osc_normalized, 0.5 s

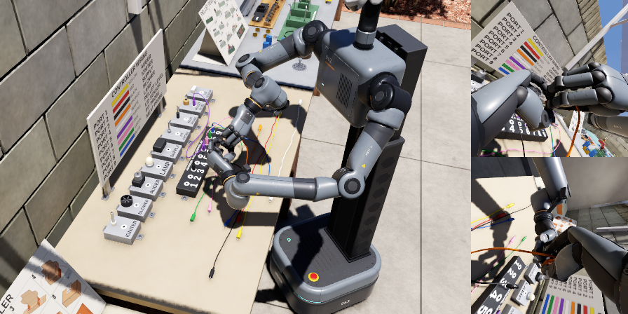R 538 -10 241, 48 -38 -79, 60 80 -1, 15, tips 17 30 123, 25 62 124, 6 62 124, -13 40 67. L 546 -25 225, -60 -80 4, -78 58 -23, 0, tips 16 -34 107, 25 -55 110, 6 -45 64, -14 -42 56. Base. Camera 1090 1214 1361, -32 -67 -66, -91 41 3

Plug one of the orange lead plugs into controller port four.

[0.000, 0.000, 0.000, 0.000, 0.000, 0.000, 0.86, 0.001, -0.005, 0.001, -0.009, -0.042, -0.003, 0.000, -0.038, 0.001, 0.000, 0.000, 0.000, 0.000, 0.000, 0.000, 0.000, 0.000, 0.000, 1.00, 0.000, 0.000, 0.000, 0.000, 0.000, 0.000, 0.000, 0.000, 0.000, 0.000, 0.000, 0.000, 0.000, 0.000, 0.000]
